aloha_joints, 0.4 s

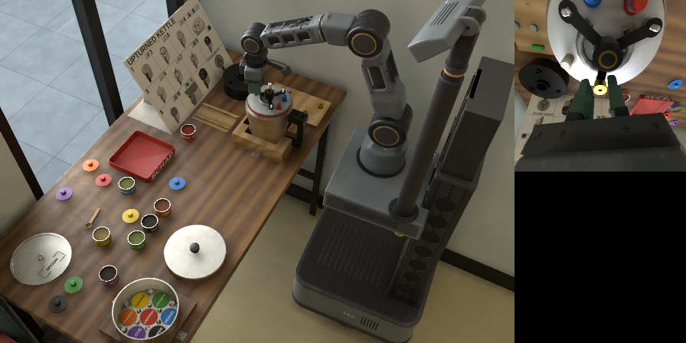R joints -3 15 100 0 65 167, 496 19 210, 0 0 -100, -26 96 0, 24. Torso joints 432. Base. Camera -59 1211 1420, 26 -57 -78, -91 -42 0
[-0.044, 0.262, 1.750, -0.001, 1.129, 2.919, 0.25, 0.432, 0.000, 0.000, 0.000]

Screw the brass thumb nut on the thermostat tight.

[-0.044, 0.260, 1.748, 0.000, 1.131, 2.212, 0.25, 0.432, 0.000, 0.000, 0.000]
